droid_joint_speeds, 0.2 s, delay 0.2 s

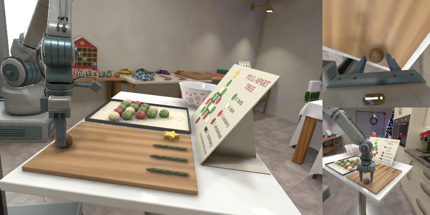R joints 21 24 -44 121 24 44 -91, 275 -352 42, -1 0 -100, 18 -98 0, 60. Torso joints 507. Base. Camera 412 -912 303, 22 93 -28, 97 -20 10

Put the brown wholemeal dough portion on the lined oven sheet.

[0.00, 0.00, 0.00, 0.00, 0.00, 0.00, 0.00, 0.45, 0.000, 0.000, 0.000, 0.00]
